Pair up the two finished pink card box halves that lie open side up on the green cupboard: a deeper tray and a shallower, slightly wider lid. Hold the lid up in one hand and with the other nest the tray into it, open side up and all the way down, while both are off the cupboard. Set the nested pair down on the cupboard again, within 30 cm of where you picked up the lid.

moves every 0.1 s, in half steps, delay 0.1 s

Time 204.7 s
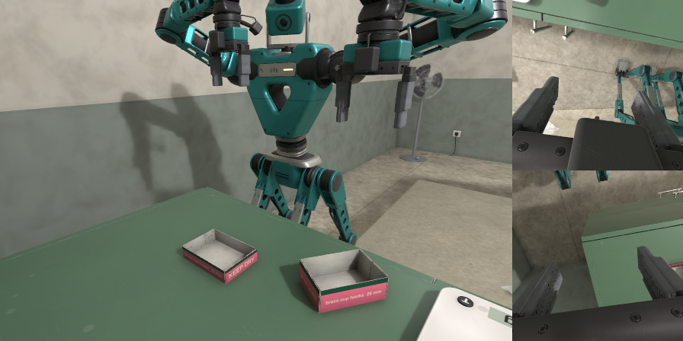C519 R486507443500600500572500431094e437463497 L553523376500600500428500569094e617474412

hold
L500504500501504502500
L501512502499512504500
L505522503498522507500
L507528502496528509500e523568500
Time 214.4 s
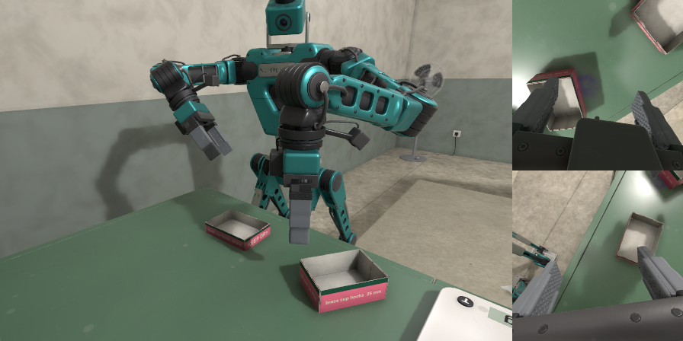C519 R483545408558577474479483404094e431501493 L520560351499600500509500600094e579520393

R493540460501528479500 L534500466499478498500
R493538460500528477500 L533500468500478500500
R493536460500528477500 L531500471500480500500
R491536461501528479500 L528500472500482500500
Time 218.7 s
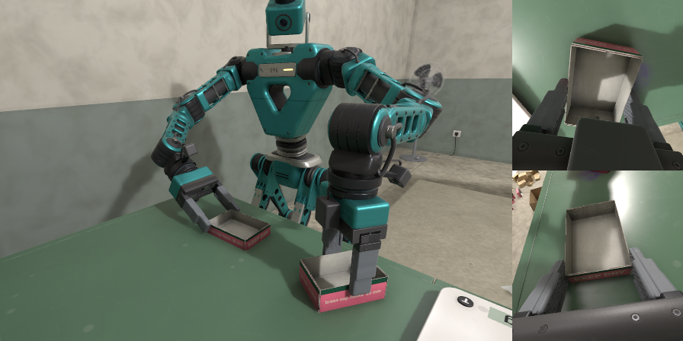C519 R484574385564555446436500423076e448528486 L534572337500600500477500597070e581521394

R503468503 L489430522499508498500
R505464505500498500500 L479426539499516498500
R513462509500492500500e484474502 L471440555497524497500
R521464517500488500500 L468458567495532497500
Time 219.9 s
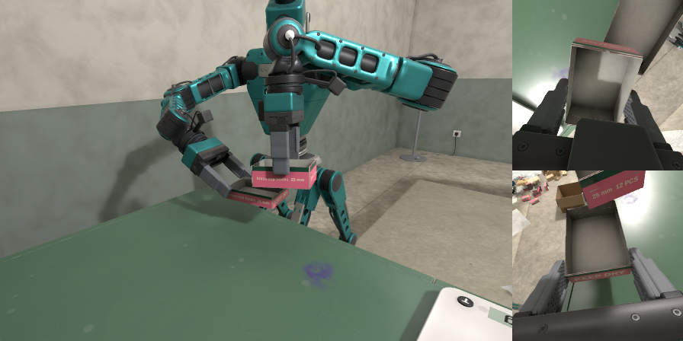C519 R494558394573555459451500413075e440519488 L514541377503599488541510591070e584506391

R505496503 L461494556499518498500e471478493
R502498501500498500500 L463510545500508500500e465494495
R500500500 L468518536
L477514523
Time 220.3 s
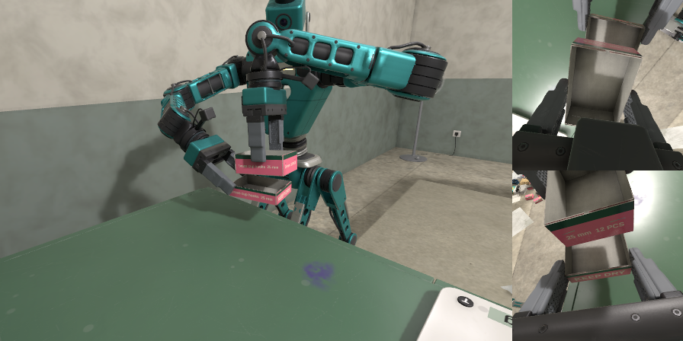C519 R495557394573555460452500412075e440519488 L507541387503599487548510587070e578503390

L489508511
hold
L500500500
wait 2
L500500500500502500500
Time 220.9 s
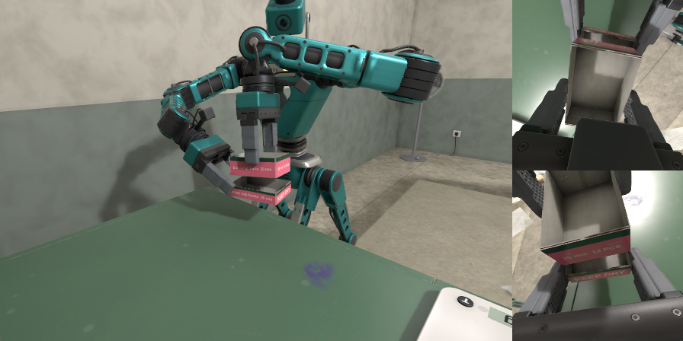C519 R495557394573555460452500412075e440519488 L505543389503599487548510587070e575504390

L500500500499502502500
L500508500
L500516500500500500500
L500518500
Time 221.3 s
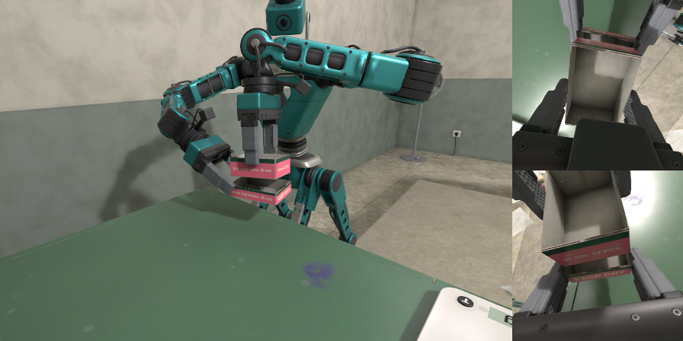C519 R495557394573555460452500412075e440519488 L505544389502599486549511586070e576504390

L500516500
L501512502
L499506504
L497502505
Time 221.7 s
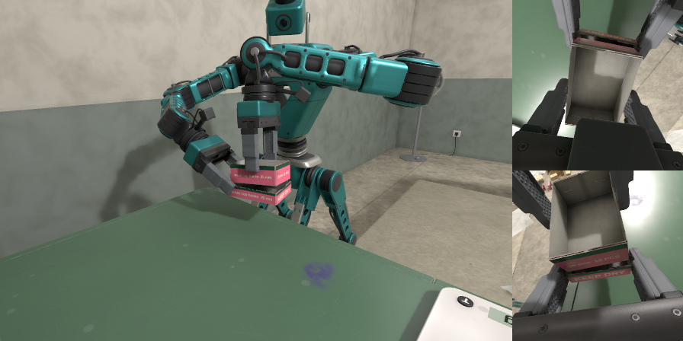C519 R495557394573555460452500412075e440519488 L505547389502599486549511586070e576505390

L495502505
L499504502502500501500
L500508500504500501500
L501512498508500500500
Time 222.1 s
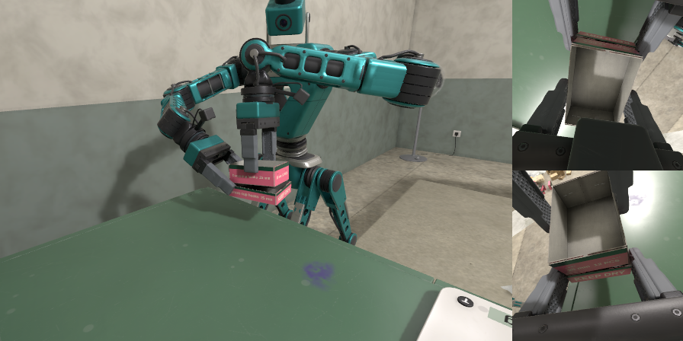C519 R495557394573555460452500412075e440519488 L504547390501599487549510587070e576506390

L501516498511500501500
L501516496511500503500
L501518496511500503500
L501516496509500502500
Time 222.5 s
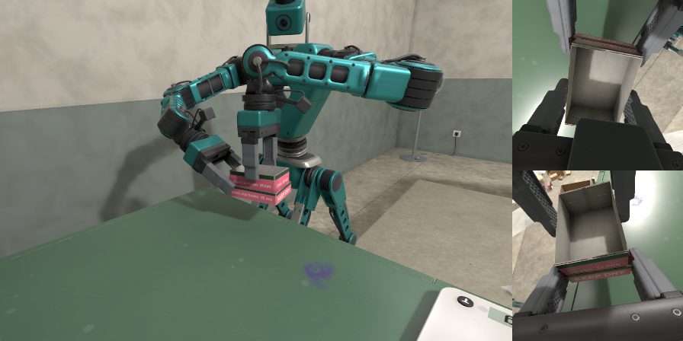C519 R495557394573555460452500412075e440519488 L505551389500600496548504587070e577507390

L501514496506500500500
L501510498504500501500
L500508500
hold
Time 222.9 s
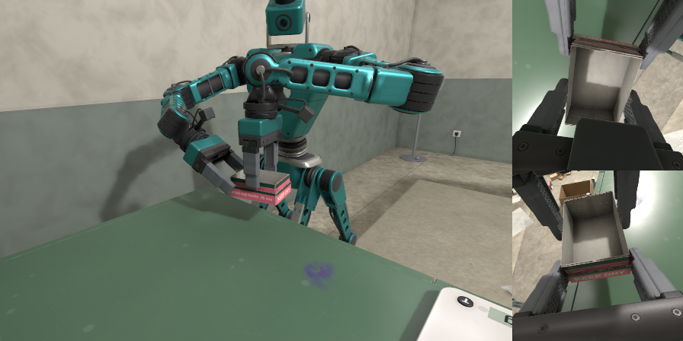C519 R495557394573555460452500412075e440519488 L505554389499600500549500587070e578508391

hold
hold
L500500500500500500524
hold
hold
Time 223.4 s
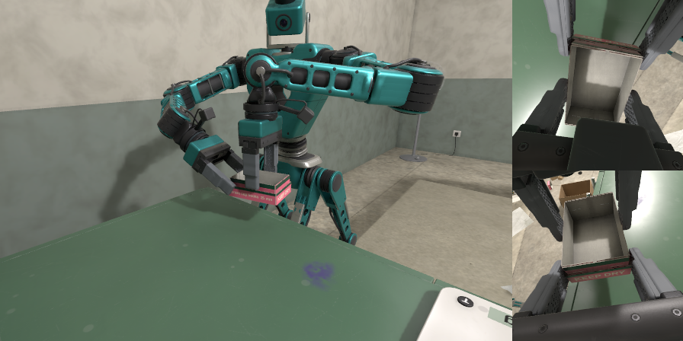C519 R495557394573555460452500412075e440519488 L505554389499600500549500587081e578509391

hold
hold
hold
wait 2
L500488500
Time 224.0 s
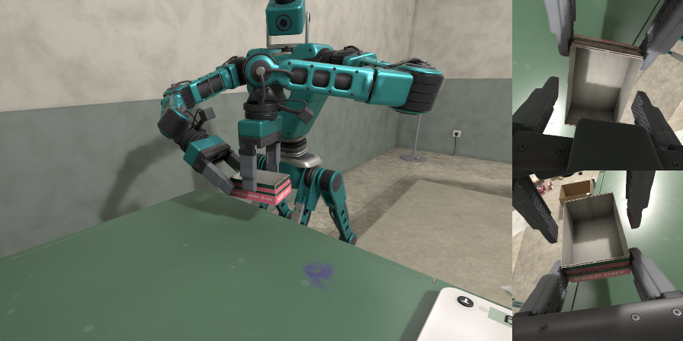C519 R495557394573555460452500412075e440519488 L505554389499600500549500587094e578509391

L502466499
R495510497500502500500 L510452506
R487528489500508500500 L527452515
R481544484500512500500 L544458523
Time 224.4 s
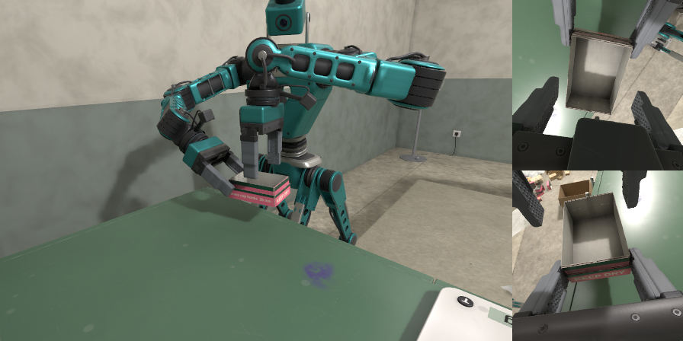C519 R494559393572555459451500413075e440519488 L507547390499600500549500587094e579507391

R481552482500512500500 L553466527
R484552486500508500500 L551474528
R490546492500504500500 L546478525
R496536499500502500500 L539482521
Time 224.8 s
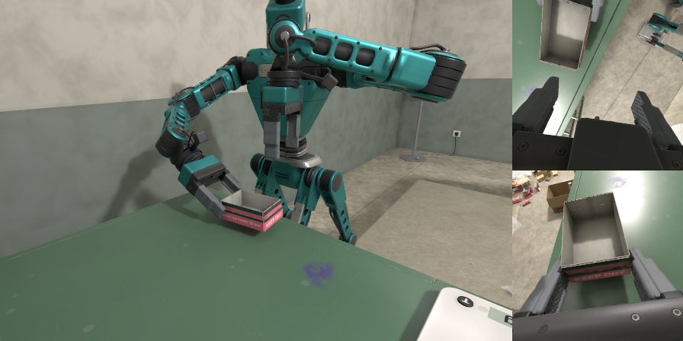C519 R490571390569555454444500417075e445526488 L519539396499600500549501587094e590503393

R500526500 L529486517
R500516500 L520492511
hold
hold
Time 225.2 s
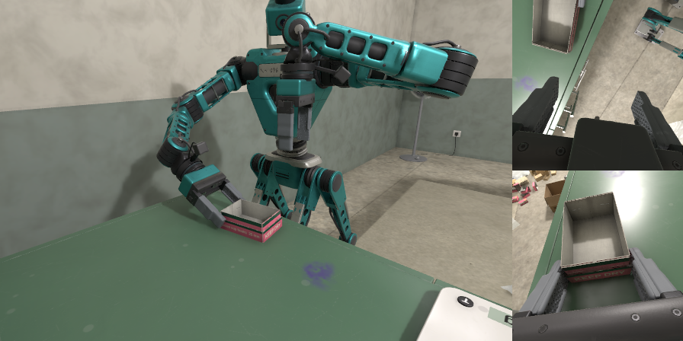C519 R490574390569555453444500417075e446528487 L523537399499600500548501588094e594502394

hold
hold
R500502500500500500519
hold
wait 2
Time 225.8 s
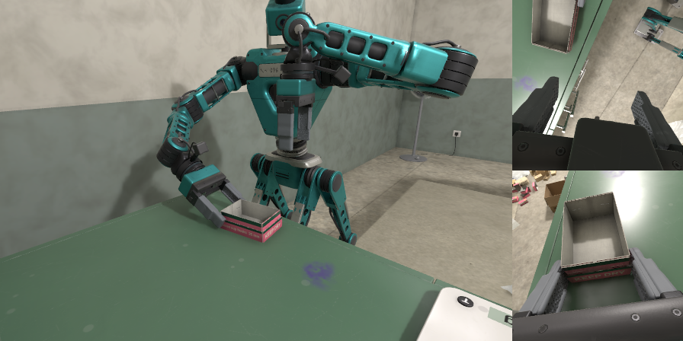C519 R490575390569555453444500417077e446528487 L523537399499600500548500587094e594502394

L500498500
hold
R498498501
R484488510
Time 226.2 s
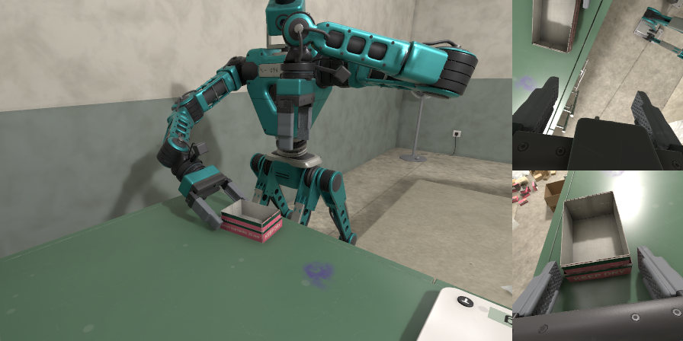C519 R490575390569555453444500417094e446528488 L523537399499600500548500587094e594502394

R470474520
R463462524
R465454524
R468444521
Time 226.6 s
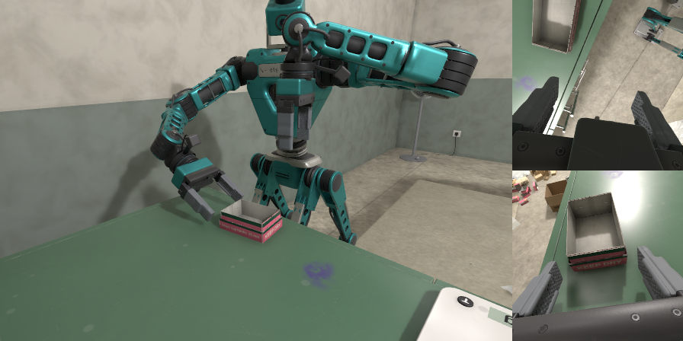C519 R483568394569555453444500417094e437524493 L523537399499600500549500587094e594502394

R474442517
R479446514
R483452513
R486462510
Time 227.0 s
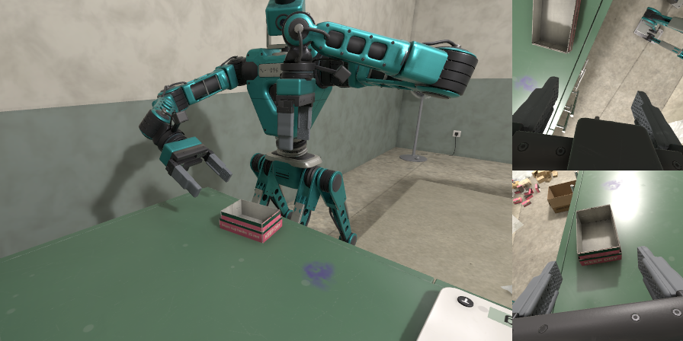C519 R478556398569555453444500417094e431518497 L523537399499600500548500587094e594502394

R489472507
R497486503
hold
hold
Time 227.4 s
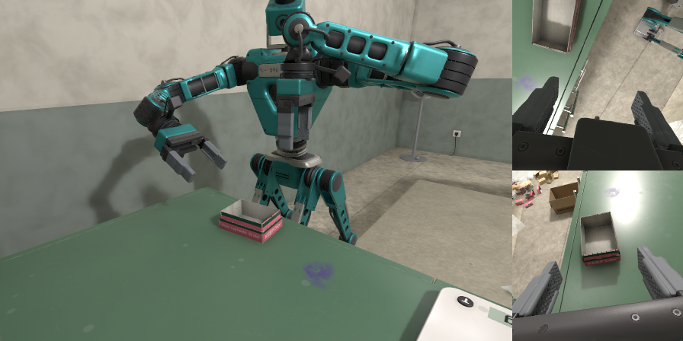C519 R476551400569555453444500417094e429516498 L523537399499600500548500587094e594502394

hold
hold
hold
hold
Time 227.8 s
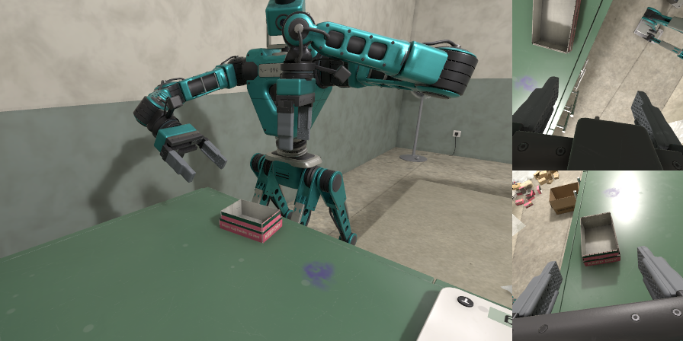C519 R476551399569555453444500417094e429516498 L523537399499600500548500587094e594502394

hold
hold
hold
hold
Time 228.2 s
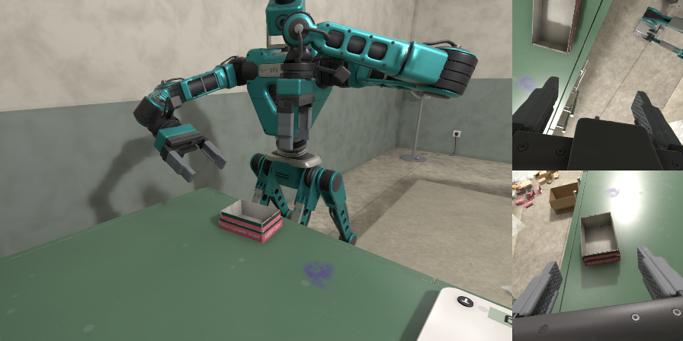C519 R476551399569555453444500417094e429516498 L523537399499600500548500587094e594502394

done
